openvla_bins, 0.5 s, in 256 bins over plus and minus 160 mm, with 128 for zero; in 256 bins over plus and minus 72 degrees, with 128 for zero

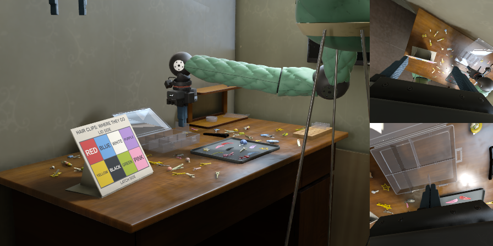R -9 1 1795, 1 98 20, 66 -16 74, 1. L -328 -318 1435, 1 98 20, 46 -18 87, 110. Base. Camera 450, 0 -98 -20

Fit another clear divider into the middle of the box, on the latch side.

110 137 123 128 128 128 0 128 128 128 128 128 128 255 128 128 128
